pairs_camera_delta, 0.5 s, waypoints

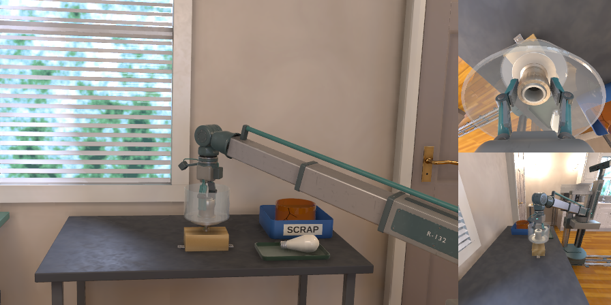R -72 170 1695, -3 99 15, 39 -13 91, 59. Base. Camera 561, 3 -99 -15

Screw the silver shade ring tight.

rotation rx=+0.3 ry=-12.1 rz=-1.8 grip=+5 | base forward=+0 left=+0 turn_left=+0.0
